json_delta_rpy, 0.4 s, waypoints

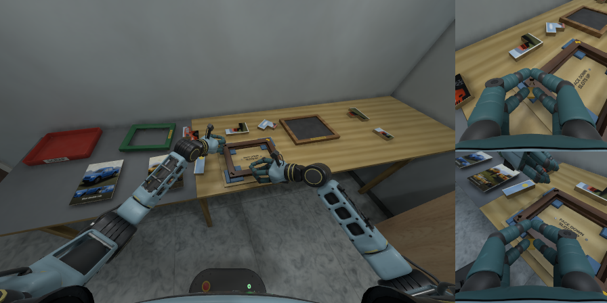R 485 -108 92, 46 71 -53, 84 -54 0, 0, tips 19 -6 131, 19 7 131, -19 11 131, -19 -9 131. L 644 35 92, 72 -47 -51, -54 -84 0, 0, tips 19 5 130, 19 -8 131, -19 -10 131, -19 10 132. Base. Head 0 48. Camera 132 -1 592, 67 0 -74, 0 -100 0

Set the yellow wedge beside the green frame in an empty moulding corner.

{"right": {"position": {"x": 0.0, "y": -0.1, "z": 0.0}, "thumb": {"thumb_x": 0.0, "thumb_y": 2.5, "thumb_z": -0.8}, "index": {"index_x": 0.0, "index_y": -3.8, "index_z": -1.9}, "middle": {"middle_x": 0.0, "middle_y": -5.1, "middle_z": -2.0}, "ring": {"ring_x": 0.0, "ring_y": 6.1, "ring_z": -2.3}}, "left": {"position": {"x": 6.9, "y": -5.4, "z": -16.6}, "thumb": {"thumb_x": 0.0, "thumb_y": -1.4, "thumb_z": -0.7}, "index": {"index_x": 0.0, "index_y": 2.9, "index_z": -0.9}, "middle": {"middle_x": 0.0, "middle_y": 6.9, "middle_z": -2.7}, "ring": {"ring_x": 0.0, "ring_y": -7.3, "ring_z": -2.7}}, "base": {"forward": -0.1, "left": 0.0, "turn_left": 0.0}, "head": {"pan": 0.2, "tilt": 0.0}}
